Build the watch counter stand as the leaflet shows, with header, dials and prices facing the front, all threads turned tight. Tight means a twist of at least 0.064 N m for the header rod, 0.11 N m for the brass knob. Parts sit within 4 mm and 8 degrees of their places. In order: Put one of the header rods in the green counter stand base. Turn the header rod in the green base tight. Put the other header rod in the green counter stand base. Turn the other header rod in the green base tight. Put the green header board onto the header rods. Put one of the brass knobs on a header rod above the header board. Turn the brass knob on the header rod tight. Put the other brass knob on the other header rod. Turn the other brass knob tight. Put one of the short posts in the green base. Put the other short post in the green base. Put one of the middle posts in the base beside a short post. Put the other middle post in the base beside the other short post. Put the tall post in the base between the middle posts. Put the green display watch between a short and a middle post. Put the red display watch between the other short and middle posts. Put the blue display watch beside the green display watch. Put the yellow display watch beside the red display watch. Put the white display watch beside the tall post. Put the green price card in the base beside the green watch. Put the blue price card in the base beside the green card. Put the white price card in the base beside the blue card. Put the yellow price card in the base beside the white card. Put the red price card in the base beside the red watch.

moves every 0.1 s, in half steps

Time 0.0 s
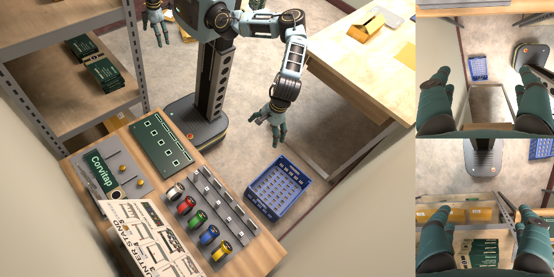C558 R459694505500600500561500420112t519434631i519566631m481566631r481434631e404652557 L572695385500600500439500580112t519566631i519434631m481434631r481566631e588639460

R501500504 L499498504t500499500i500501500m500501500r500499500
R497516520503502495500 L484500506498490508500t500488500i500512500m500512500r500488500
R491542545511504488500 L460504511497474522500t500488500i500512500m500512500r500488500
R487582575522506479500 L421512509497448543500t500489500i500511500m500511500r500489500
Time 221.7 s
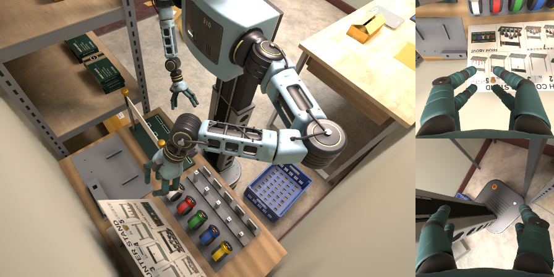C558 R494779475531579447412545516112t519434631i519566631m481566631r481434631e468667538 L481679321466591476559500419027t519521631i519478631m481478631r481522631e577622328

B465496505
B454495506
B445495508
B439494508
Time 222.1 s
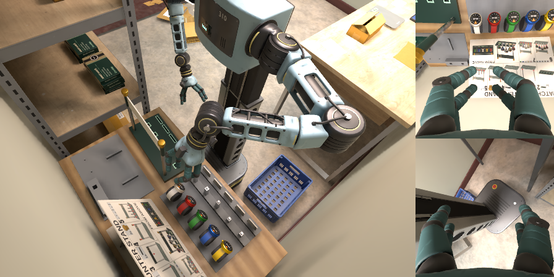C558 R506779485531579448412545515112t519434631i519566631m481566631r481434631e480667549 L495678331466591475560500420027t519521631i519478631m481478631r481522631e593622341

B437493508
B436493509
B438494509
B442494508
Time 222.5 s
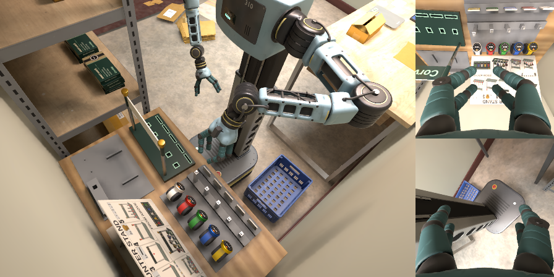C558 R525779502533579448411545513112t519434631i519566631m481566631r481434631e497667565 L518678348467591474562500422027t519521631i519478631m481478631r481522631e615622360

B449494507
B458496506
B468497504
B480498502
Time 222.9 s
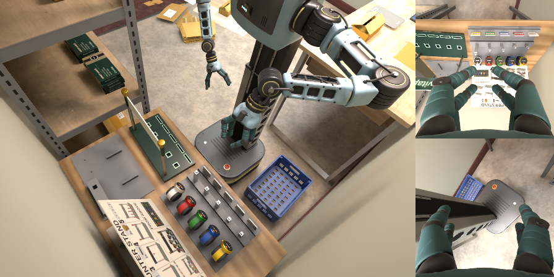C558 R541779517533579449411544511112t519434631i519566631m481566631r481434631e509667577 L538678363467590473564500423027t519521631i519478631m481478631r481522631e631622373

hold
hold
B500500500
R499502498 L499504498
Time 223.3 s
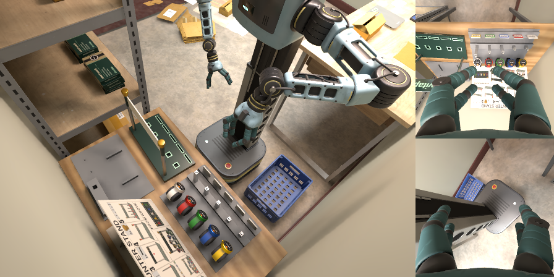C558 R542779517534579449411545511112t519434631i519566631m481566631r481434631e511667578 L538678364467591473564500423027t519521631i519478631m481478631r481522631e632622375

R503510503e502512500 L505508503e502512500
R505522505e500524500 L506518508e500524500
R503538503e500538502 L503534505e500540500
R500550500e500550500 L500550500e500550500
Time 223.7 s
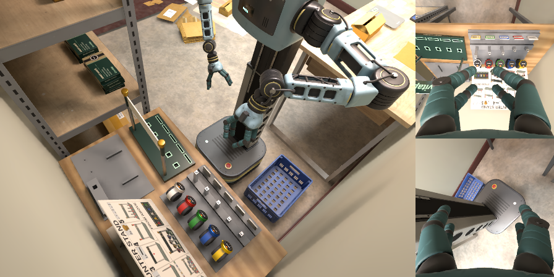C558 R542782518534579449411545511112t519434631i519566631m481566631r481434631e511670578 L539681364467591473564500423027t519521631i519478631m481478631r481522631e633625375

R498564500e507560498 L498564500e500556500
R500568500e511564497 L500568500e500558500
R500566502e507562498 L501564502e498558500
R501560502e502558499 L501558502e500558500
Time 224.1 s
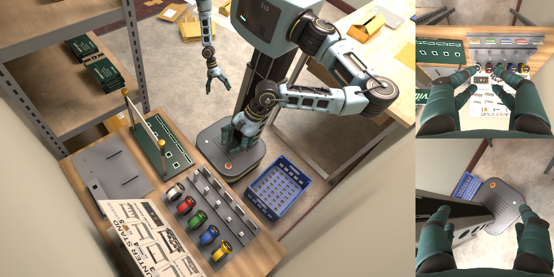C558 R542792517534579449411545511112t519434631i519566631m481566631r481434631e512680578 L538692364467591473564500423027t519521631i519478631m481478631r481522631e632634375

R501558502e500556500 L501556502e500556500
R500558502e500556500 L501556502e500556500
R500554500e498556501 L500554500e500556500
R500554500e498556501 L500554500e500558500
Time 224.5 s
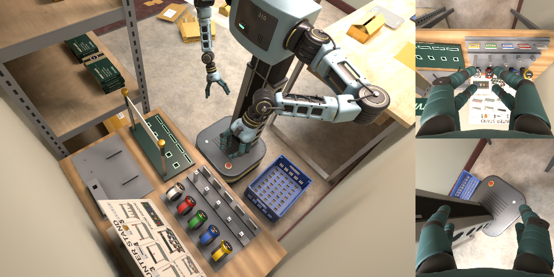C558 R542800518534579449411545511112t519434631i519566631m481566631r481434631e512690578 L538700364467591473564500423027t519521631i519478631m481478631r481522631e632643375

R502556500e498556501 L502556500e500558500
R502558500e500558500 L501558502e500558500
R501558502e500558500 L501556502e500558500
R500558502e502558500 L501558502e500558500
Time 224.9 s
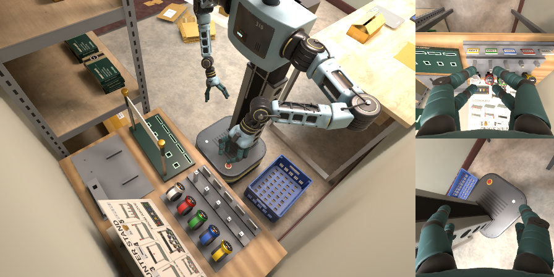C558 R542810517534579449411545511112t519434631i519566631m481566631r481434631e512699578 L538710364467591473564500423027t519521631i519478631m481478631r481522631e632652375

R500556502e500556500 L501556502e500558500
R500556500e500556500 L501556502e500556500
R500556500e500556500 L502554500e500556500
R500556500e500556500 L500554500e500556500
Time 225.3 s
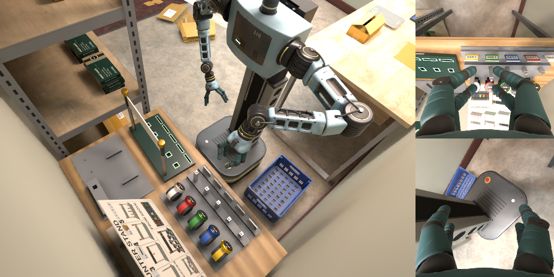C558 R542820517534579449411545511112t519434631i519566631m481566631r481434631e512708578 L538719364467591473564500423027t519521631i519478631m481478631r481522631e632661375

R502554500e498556500 L500552500e500556500
R502548500e493550502 L500546502e500554500
R501536502e486542505 L501536502e502548500
R500522502 L501522502e502532500
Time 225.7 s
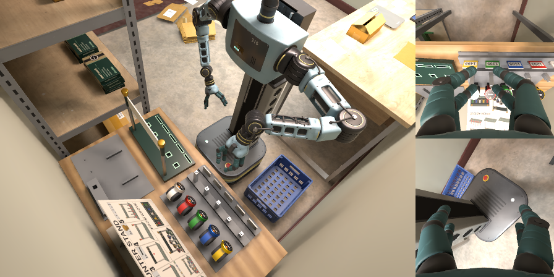C558 R542827517534579449411545511112t519434631i519566631m481566631r481434631e512716578 L538727364467591473564500423027t519521631i519478631m481478631r481522631e632670375

hold
hold
hold
L512504486
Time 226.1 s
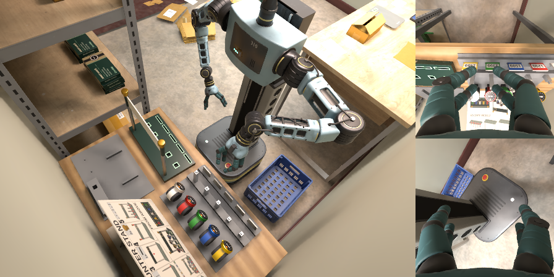C558 R542829518534579449411545511112t519434631i519566631m481566631r481434631e511717579 L538728364467591473564500423027t519521631i519478631m481478631r481522631e633672375

L523508465
L547514429
L566520395
L575524366
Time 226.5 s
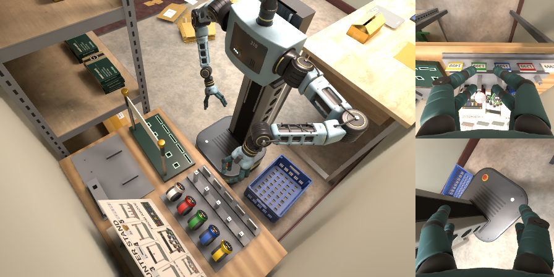C558 R542829518534579449411545511112t519434631i519566631m481566631r481434631e511717579 L545731352467591474563501423027t519521631i519478631m481478631r481522631e638673378

L571526351
L553526338
L534526331
L517524329
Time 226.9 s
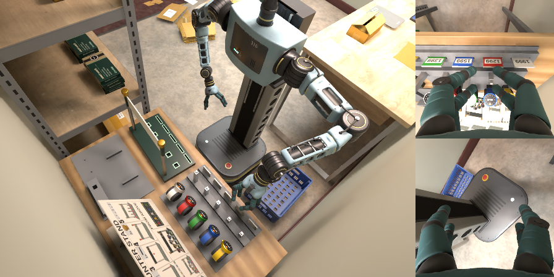C558 R542829518534579449411545511112t519434631i519566631m481566631r481434631e511717579 L553735326467591475563501423027t519521631i519478631m481478631r481522631e639674378

L507522335
L501516364496498499500
L498510402e433498473
L498504444e457496483
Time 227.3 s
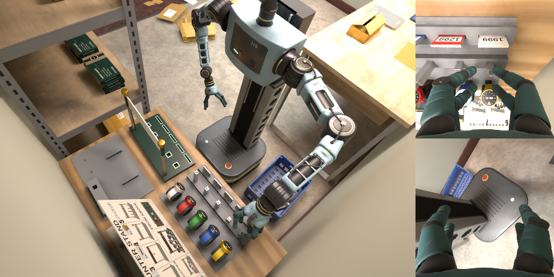C558 R542829517534579449411545511112t519434631i519566631m481566631r481434631e511717579 L554738305467591474564501423027t519521631i519478631m481478631r481522631e626674373

hold
hold
hold
hold
hold
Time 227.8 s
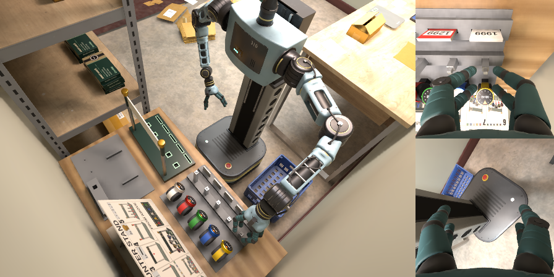C558 R542829518534579449411545511112t519434631i519566631m481566631r481434631e511717578 L554738303468591473564500423027t519521631i519478631m481478631r481522631e624673372

hold
L498504501
L497510497t500499500i500501500m500501500r500499500
L493522494t500495498i500507498m500507498r500494498
L490530489t500499500i500501500m500501500r500499500
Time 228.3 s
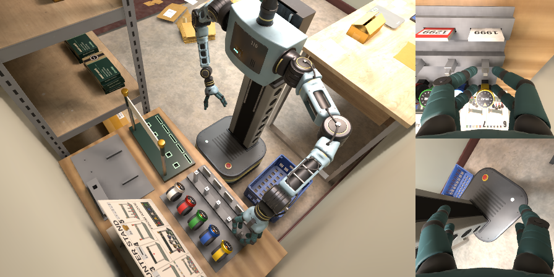C558 R542829518534579449411545511112t519434631i519566631m481566631r481434631e511717578 L553740302468591473564500423021t519518630i519481630m481481630r481519630e622674371

L488530491t500495498i500507498m500507498r500494498
L490522491t500497501i500503501m500503501r500497501
L495514497t500496501i500503501m500503501r500495501
L498506500t500497501i500503501m500503501r500498501
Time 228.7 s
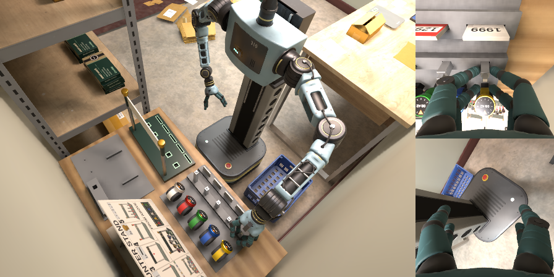C558 R542829518534579449411545511112t519434631i519566631m481566631r481434631e511717579 L551744300468591473564500423014t519515631i519485631m481485631r481515631e619675371

Lt500495500i500504500m500504500r500496500
Lt500496498i500506498m500506498r500495498
Lt500488495i500518492m500517492r500482492
Lt500481490i500529484m500526485r500473485
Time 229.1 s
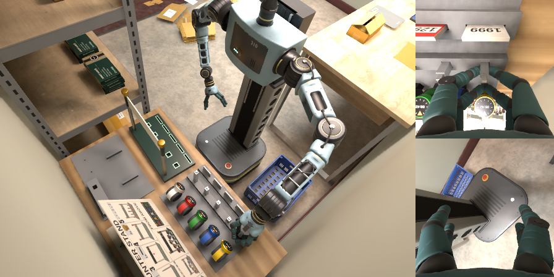C558 R542829517534579449411545511112t519434631i519566631m481566631r481434631e511717578 L551745300468591473564500423009t519512630i519487631m481494628r481506628e618675371

Lt500481490i500530483m500523486r500476486
hold
L501488502t500482491m500520488r500480488
L500470502
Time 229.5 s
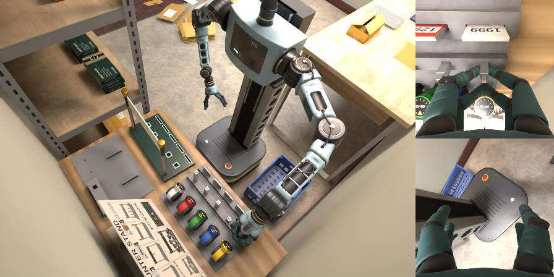C558 R542829518534579449411545511112t519434631i519566631m481566631r481434631e511717579 L551744300468591473564500423008t519511630i519487631m481495628r481505628e619675371

L500434502
L500392502
L493364511
L480354524e509462504
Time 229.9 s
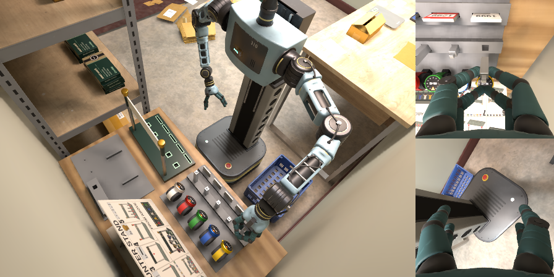C558 R542829517534579449411545511112t519434631i519566631m481566631r481434631e511717579 L551728301468591473564500423008t519511630i519487631m481495628r481505628e621672371

L459366547e501460502
L434386572500502500500
L414406596
L397422614500504500500
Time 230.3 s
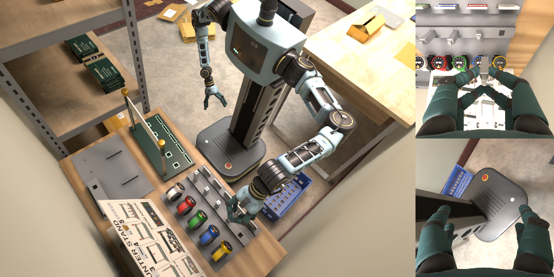C558 R542829518534579449411545511112t519434631i519566631m481566631r481434631e511718579 L540710312467590473563500423008t519511630i519487631m481495628r481505628e621667371

L389434622
L385448628502504500500
L385468628502504500500e439470495
L388496626t500483492r500481488
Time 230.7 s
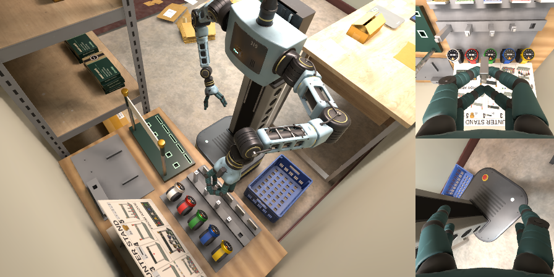C558 R542829518534579449411545511112t519434631i519566631m481566631r481434631e511718579 L522703331467591474562500422008t519511630i519487631m481495628r481505628e614663370

L390526623500504500500
L393556619
L394578618502504500500
L394588618502504500500e406510505
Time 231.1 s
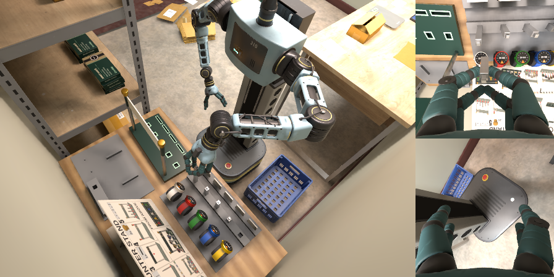C558 R542829518534579449411545511112t519434631i519566631m481566631r481434631e511718579 L507710348467591474561499421008t519511630i519487631m481495628r481505628e601661370

L400594611501504502500e402512510
L408596604500504502500
L426600587
R502500500 L446602565
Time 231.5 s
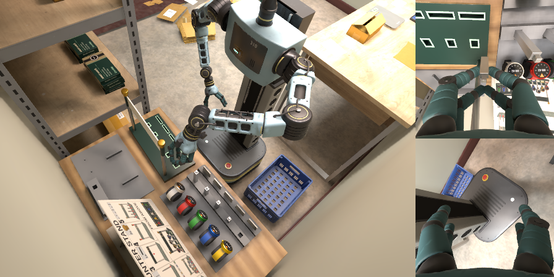C558 R542829518534579449411545511112t519434631i519566631m481566631r481434631e511717579 L492725365467591474560499420008t519511630i519487631m481495628r481505628e586664372

L467594541
L484576521501502502500
L496552507
hold
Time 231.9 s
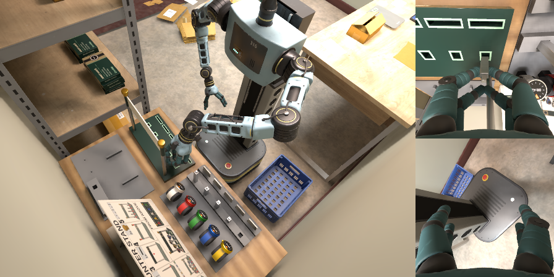C558 R542829518534579449411545511112t519434631i519566631m481566631r481434631e511718579 L487738370466591475559500419008t519511630i519487631m481495628r481505628e580670374

L502512500
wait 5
L502498499
hold
hold
hold
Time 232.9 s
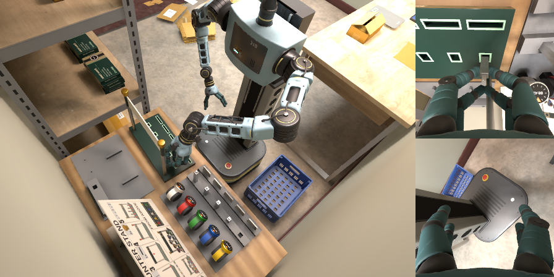C558 R542829518534579449411545511112t519434631i519566631m481566631r481434631e511718579 L487740370466591475559500419008t519511630i519487631m481495628r481505628e580670374

hold
L504500499
L502502499500500502500
L502506499
L502510499499500504500
L502514499
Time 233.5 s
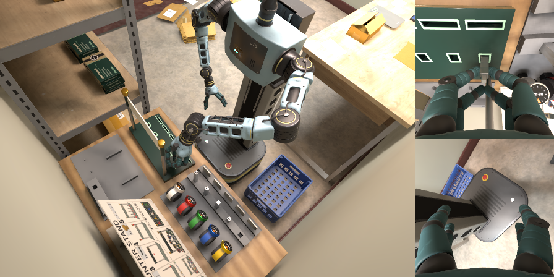C558 R542829518534579449411545511112t519434631i519566631m481566631r481434631e511718579 L487740369465590475559501419008t519511630i519487631m481495628r481505628e580671373

L502514500
Lt500484493r500481489
L502506500
hold
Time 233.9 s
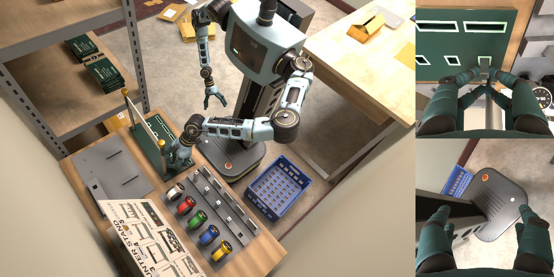C558 R542829518534579449411545511112t519434631i519566631m481566631r481434631e511718579 L487742369464590475559501419008t519512630i519488631m481495628r481505628e580672373

Lm500519489
Li500528483
Lr500482489
Li500528484m500518490
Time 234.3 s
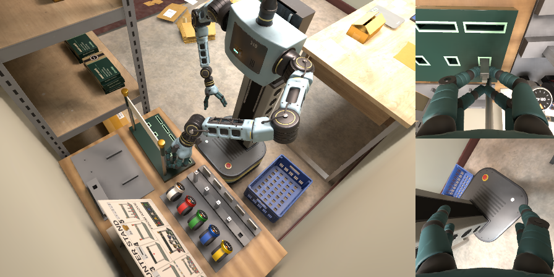C558 R542829518534579449411545511112t519434631i519566631m481566631r481434631e511718579 L487743369464590475559501419008t519512630i519488630m481495628r481505628e580672373

L502502500
L502508500
L502510500t500492497i500515493m500510495r500491495
L502510500t501500500i500500499m500500499r500501500
